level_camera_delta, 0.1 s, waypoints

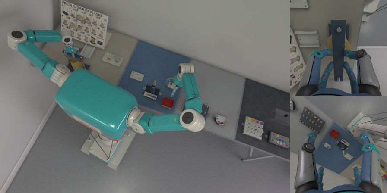R 308 1138 551, 0 100 0, -88 0 47, 126, tips 0 -73 123, 72 0 123, 0 72 123, -72 0 123. L -427 1372 901, 0 100 -1, 43 -1 -90, 33, tips 0 23 122, 24 0 122, 0 -24 122, -23 0 122. Base. Camera 2419, 9 92 38, 100 -10 0

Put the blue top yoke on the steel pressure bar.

R500500500i500500500r500500500 L500506500501501500485t500482491i472502484m501526486r526502486 B500500500
